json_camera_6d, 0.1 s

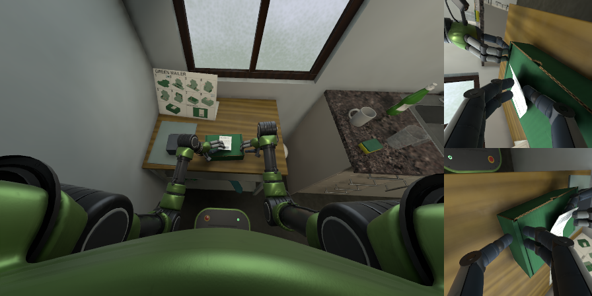R 136 11 880, -56 31 77, -81 -38 -45, 16, tips 0 -17 145, 12 16 146, -12 16 146. L -5 -3 862, 82 -6 56, -44 56 70, 13, tips 0 16 145, 12 -15 146, -12 -15 146. Base. Camera 864, 0 -47 -88
{"right": {"position": [0.136, 0.011, 0.880], "rotation": [-0.154, 0.873, -0.463, -0.811, -0.380, -0.445], "gripper": 0.016, "thumb": [0.000, -0.017, 0.145], "index": [0.012, 0.016, 0.146], "middle": [-0.012, 0.016, 0.146]}, "left": {"position": [-0.005, -0.003, 0.862], "rotation": [0.357, 0.828, -0.433, -0.442, 0.558, 0.703], "gripper": 0.013, "thumb": [0.000, 0.016, 0.145], "index": [0.012, -0.015, 0.146], "middle": [-0.012, -0.015, 0.146]}, "base": [0.000, 0.000, 0.000]}

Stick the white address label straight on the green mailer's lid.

{"right": {"position": [0.131, 0.013, 0.883], "rotation": [-0.154, 0.873, -0.462, -0.811, -0.379, -0.445], "gripper": 0.016, "thumb": [0.000, -0.017, 0.145], "index": [0.012, 0.016, 0.146], "middle": [-0.012, 0.016, 0.146]}, "left": {"position": [-0.005, -0.003, 0.862], "rotation": [0.357, 0.828, -0.433, -0.442, 0.558, 0.703], "gripper": 0.013, "thumb": [0.000, 0.015, 0.145], "index": [0.012, -0.015, 0.147], "middle": [-0.012, -0.015, 0.147]}, "base": [0.000, 0.000, 0.000]}
